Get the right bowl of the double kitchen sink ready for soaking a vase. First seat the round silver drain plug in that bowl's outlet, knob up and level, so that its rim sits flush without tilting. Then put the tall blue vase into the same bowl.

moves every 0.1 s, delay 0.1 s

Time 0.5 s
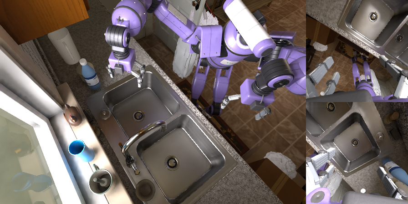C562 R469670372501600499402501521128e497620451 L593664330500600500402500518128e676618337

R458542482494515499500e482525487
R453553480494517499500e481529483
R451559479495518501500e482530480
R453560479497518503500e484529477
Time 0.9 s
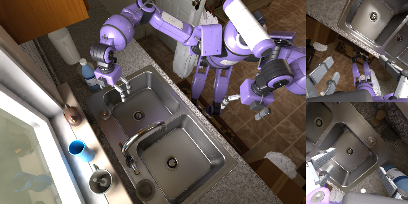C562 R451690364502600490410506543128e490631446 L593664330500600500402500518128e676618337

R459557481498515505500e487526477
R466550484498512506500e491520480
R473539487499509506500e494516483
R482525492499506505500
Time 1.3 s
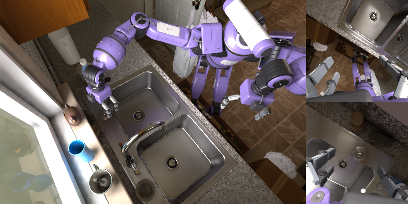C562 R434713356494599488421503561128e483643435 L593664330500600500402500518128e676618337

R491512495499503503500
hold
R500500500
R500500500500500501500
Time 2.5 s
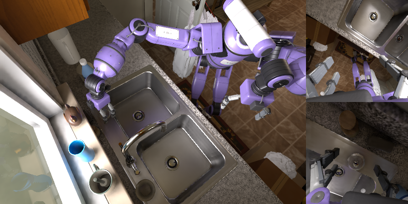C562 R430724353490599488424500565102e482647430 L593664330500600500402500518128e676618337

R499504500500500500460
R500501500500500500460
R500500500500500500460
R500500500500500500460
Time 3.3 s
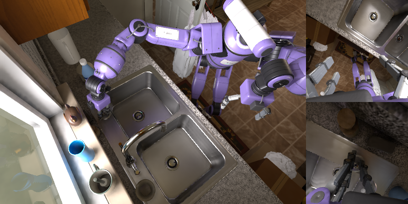C562 R430725353489599488424499565018e482648429 L593664330500600500402500518128e676618337

R500500500500500500494
hold
hold
R502492501
R506483502
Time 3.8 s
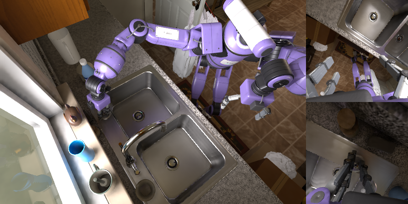C562 R430725353489599488424499565017e482648429 L593664330500600500402500518128e676618337

R517478506
R528478510
R538488515
R545499517e509484530
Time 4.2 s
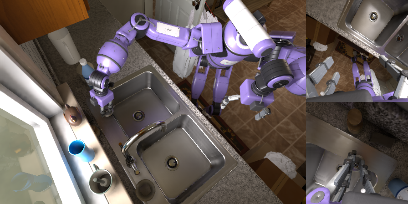C562 R437717356488599488424499565017e484642436 L593664330500600500402500518128e676618337

R548507517
R547512517
R544519517
R541526515
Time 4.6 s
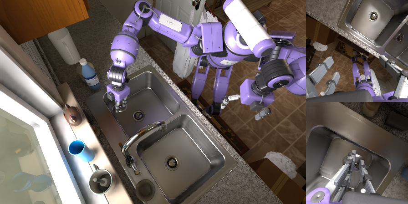C562 R457719363488599488424499565017e488635448 L593664330500600500402500518128e676618337

R535534513
R528541510
R520545507
R513548505500500499500
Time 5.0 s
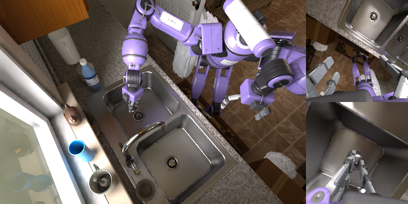C562 R472734369489599488424499565017e489633450 L593664330500600500402500518128e676618337

R507549503
R503546501
R501538500
R500529500
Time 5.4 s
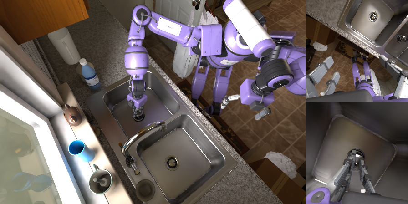C562 R476755370490599488424500565017e485639442 L593664330500600500402500518128e676618337

R500518500
R500511501
R500506500
R500504500
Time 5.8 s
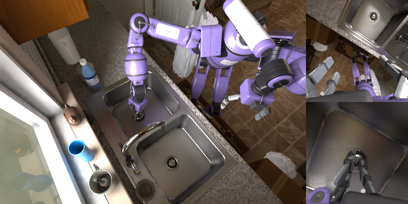C562 R476764370490599488424500565017e483644437 L593664330500600500402500518128e676618337

R500502500
hold
hold
hold
R500502500
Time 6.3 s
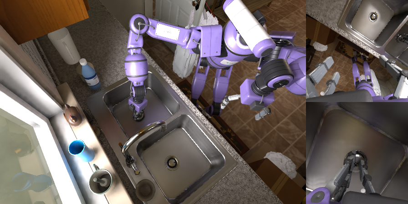C562 R476765370489599488424500565017e483644437 L593664330500600500402500518128e676618337

R500504500
R500506500
R500505500
R500505500
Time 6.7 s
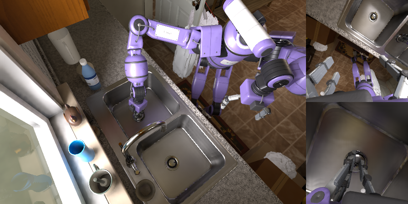C562 R476767370490599488424500565017e483645436 L593664330500600500402500518128e676618337

R500505500
R500505500
R500500500
hold
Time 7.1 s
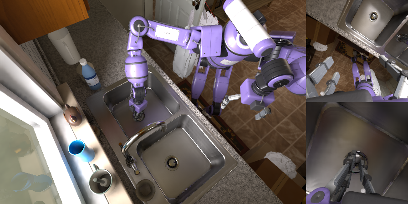C562 R476768370490599488424500565017e482646435 L593664330500600500402500518128e676618337

hold
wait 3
R500500499500500500512
R500499499500500500522
hold
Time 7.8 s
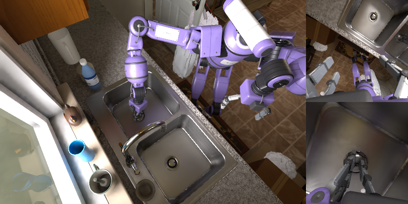C562 R476768370490599488424500565017e483646435 L593664330500600500402500518128e676618337

hold
hold
hold
hold
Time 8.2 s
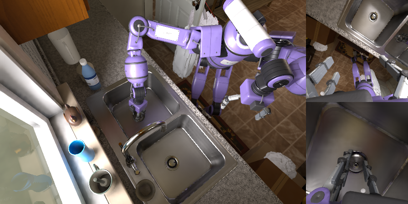C562 R476768370490599488424500565040e483646435 L593664330500600500402500518128e676618337

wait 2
R499491500498500501500
R499480499497500502500
R498467496495500504500
R496458493493499506503
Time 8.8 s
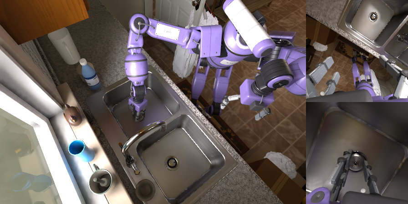C562 R476764370488598486424500565040e484643438 L593664330500600500402500518128e676618337

R495452490492499507500
R494451486492500507505
R493451481492500507500
R493452477492500507504e507492515
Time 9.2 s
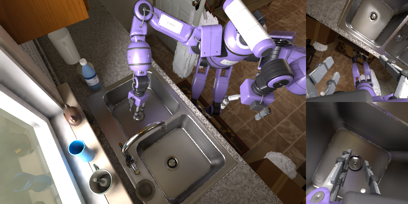C562 R474744365478594474423500564044e489633447 L593664330500600500402500518128e676618337

R492454474493500507500
R491455470493500507504
R491457470494500507500
R492457469493500507504
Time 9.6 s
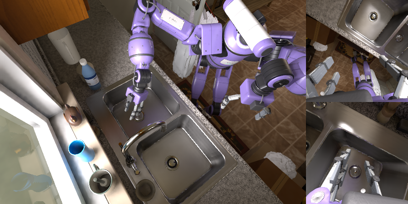C562 R470723354469588464423499564053e491630451 L593664330500600500402500518128e676618337

R492456469493500507500
R492456470493499507503
R492456470493499507500
R491456469493500507504
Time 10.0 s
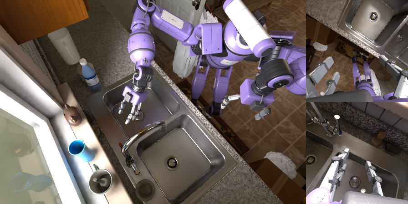C562 R467703341460580455423497564060e490631449 L593664330500600500402500518128e676618337

R491456469493500507500
R490457469493500507503e492513484
R489457469493500507500
R487458468493500507500
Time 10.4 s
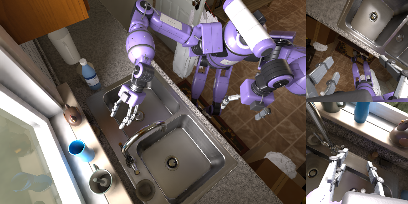C562 R463684327453571448423496564068e487635443 L593664330500600500402500518128e676618337

R485459468493500507500
R484460467493499507504
R481463467493499507500
R480466468494500506500
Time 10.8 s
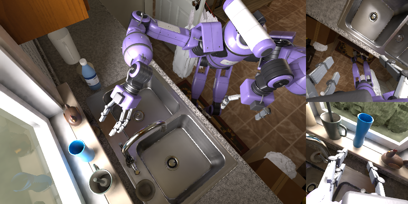C562 R457666313447561441423495564072e484641432 L593664330500600500402500518128e676618337

R481473473495500505500
R484480479496500504500
R488487487497500503500
R492492492497500502500
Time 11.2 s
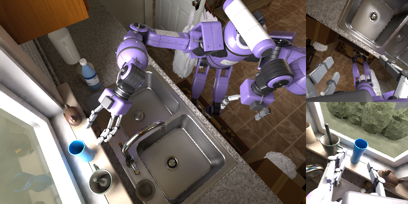C562 R448653301443553437424495564072e483647420 L593664330500600500402500518128e676618337

R495496495
R498498497499500501500
R499499499
hold
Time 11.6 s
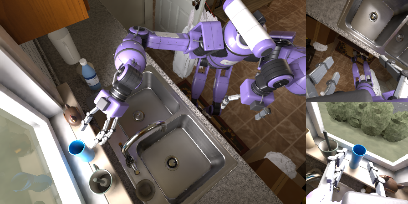C562 R446651298442550436424495564072e483649417 L593664330500600500402500518128e676618337

hold
R500500500
R499501499
R496504495
R492507491
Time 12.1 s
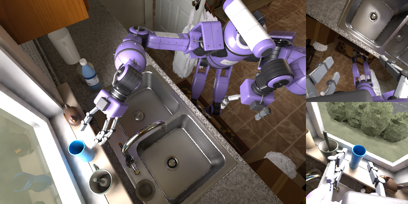C562 R446651298442550435424495564072e483649417 L593664330500600500402500518128e676618337

R487511487
R484514484e501506485
R483514483e502505484
R484512484
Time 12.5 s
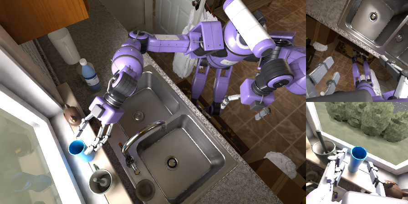C562 R441656293442550436424495564072e483651412 L593664330500600500402500518128e676618337

R488510487
R491507491
R496504496
R499501499
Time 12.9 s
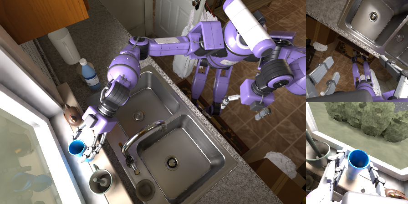C562 R435660287442550436424495564072e484654406 L593664330500600500402500518128e676618337

hold
R500500500500500500460
R500500500500500500460
R500500500500500500460
hold
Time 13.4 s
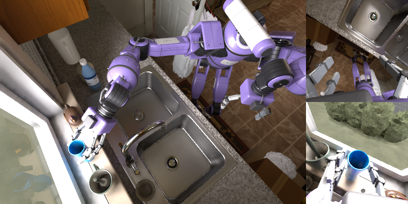C562 R435660287442550435424495564072e484654406 L593664330500600500402500518128e676618337

R500500500500500500460
R500500500500500500460
R500500500500500500490
R500500500500500500490
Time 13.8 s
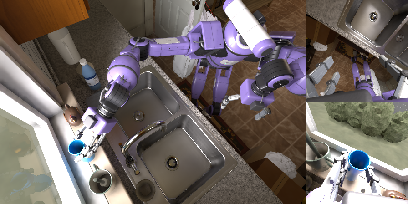C562 R435660287442550435424495564050e484654406 L593664330500600500402500518128e676618337

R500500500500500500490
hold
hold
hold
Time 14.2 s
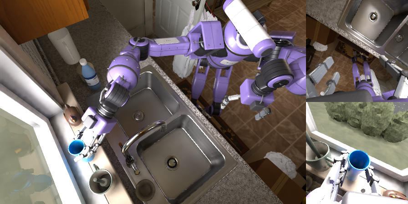C562 R435660287442550435424495564049e484654406 L593664330500600500402500518128e676618337

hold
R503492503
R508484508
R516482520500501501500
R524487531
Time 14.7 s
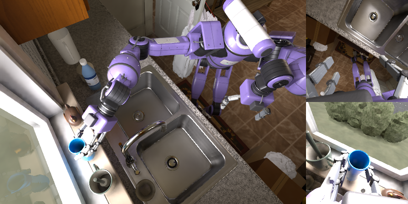C562 R436657288442550436424495564049e484653407 L593664330500600500402500518128e676618337

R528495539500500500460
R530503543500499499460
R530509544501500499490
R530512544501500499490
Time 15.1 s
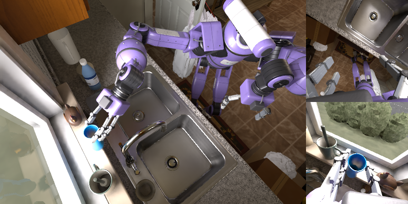C562 R448654304441549435424494565052e483645426 L593664330500600500402500518128e676618337

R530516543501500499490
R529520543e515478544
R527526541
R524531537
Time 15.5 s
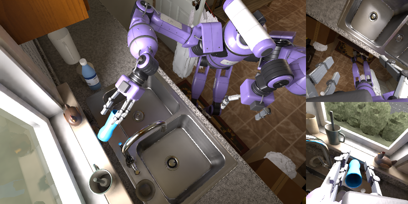C562 R461661323441549436424494565052e488633447 L593664330500600500402500518128e676618337

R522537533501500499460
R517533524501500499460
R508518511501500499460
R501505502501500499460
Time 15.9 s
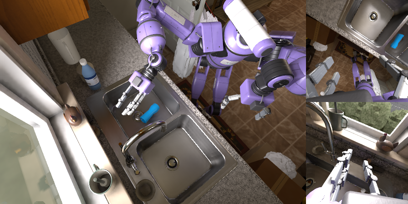C562 R470674337441549436424494565042e494628459 L593664330500600500402500518128e676618337

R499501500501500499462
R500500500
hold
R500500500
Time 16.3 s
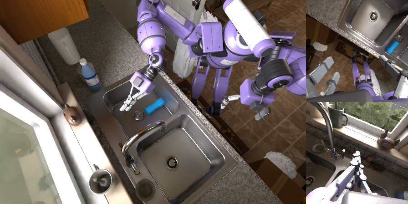C562 R471676338441550436424494565000e495628459 L593664330500600500402500518128e676618337

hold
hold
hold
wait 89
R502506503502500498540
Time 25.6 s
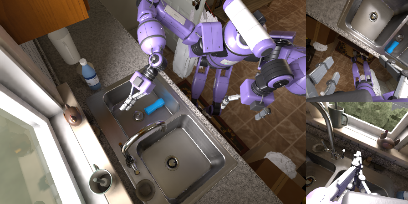C562 R471676338442550436424494565000e495628459 L593664330500600500402500518128e676618337

R504513507504501495540
R507521512507502492540
R509528516510502490540
R510532518512502488540
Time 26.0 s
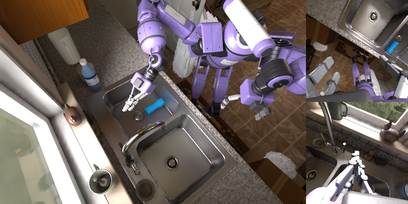C562 R473683342445560442425496566009e495627459 L593664330500600500402500518128e676618337

R510534519512502486540
R511535519512502486540
R511535520513502487522
R511535520513502487500e495505494
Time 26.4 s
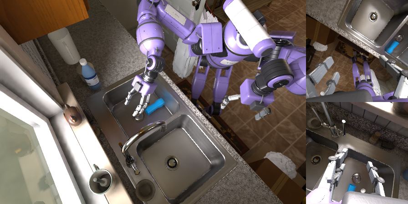C562 R478698350458579456426498568077e495626459 L593664330500600500402500518128e676618337

R511535520513502486500
R512535519512502486500
R511535520512503486500
R511534520513503487500
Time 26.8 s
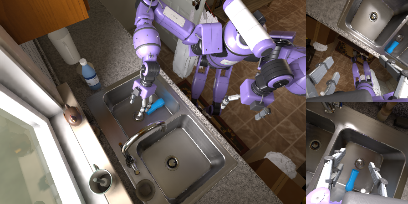C562 R483713359474593473428500570080e493628455 L593664330500600500402500518128e676618337

R511534520513502487500
R512535520512502486500
R512535520512502486500
R511535519513502487500
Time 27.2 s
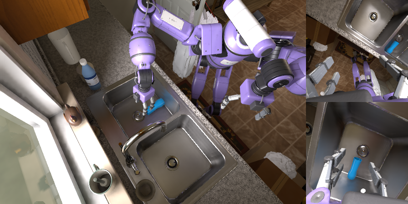C562 R488729368494600492431501572080e490631450 L593664330500600500402500518128e676618337

R511536518513502487500
R512538517512502487500
R511539515511503488500
R509534512510502490500
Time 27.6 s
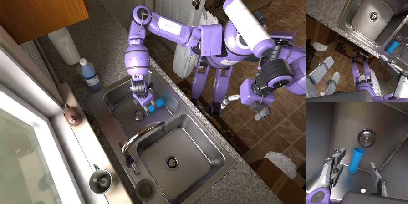C562 R493745376514598511434501575080e486638441 L593664330500600500402500518128e676618337

R508527509508501492500
R505519506505501495500
R503512503502501497500
R502507501501500499500
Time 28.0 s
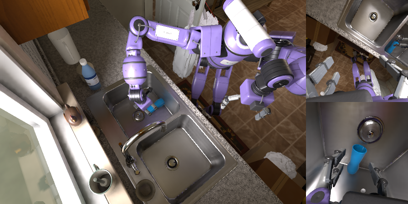C562 R496756379525594521435500576081e482646434 L593664330500600500402500518128e676618337

R501503500501500500500
R500501500
hold
hold
hold
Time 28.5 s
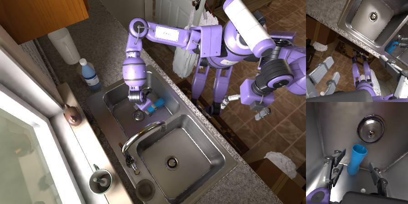C562 R496757380526594522435500576080e482648432 L593664330500600500402500518128e676618337

R503508502
R505515504
R506519505500500499500
R505520505
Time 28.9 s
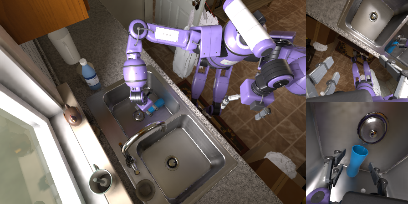C562 R497762381526594522435500576080e482649432 L593664330500600500402500518128e676618337

R505518504500501500500
R505515504
R503508503
hold
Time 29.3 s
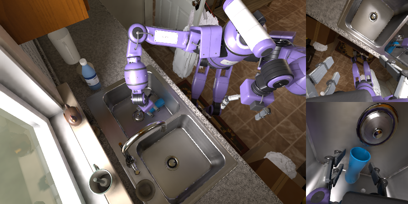C562 R500769383526594522436500577080e481652430 L593664330500600500402500518128e676618337

hold
R500500500500500500460
R500500500500500500460
R500500500500500500460
hold
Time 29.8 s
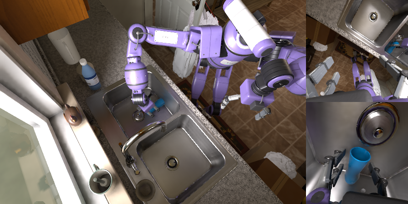C562 R500769383526594522436500577080e481652430 L593664330500600500402500518128e676618337

R500500500500500500460
R500500500500500500460
R500500500500500500490
R500500500500500500490
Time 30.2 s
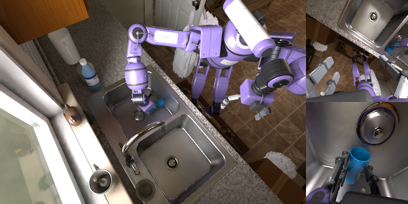C562 R500769383526594522436500577046e481652430 L593664330500600500402500518128e676618337

R500500500500500500490
hold
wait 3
R498492498498499501500
R496482497497499502500
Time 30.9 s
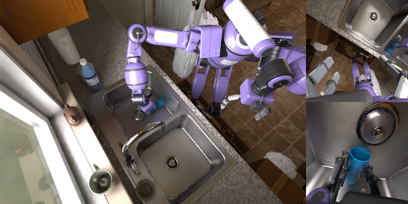C562 R500769383526594522436500577046e481652430 L593664330500600500402500518128e676618337

R493469494495498504500
R491463492492497506500
R490469489489497508500
R491479486488496509500e507484519
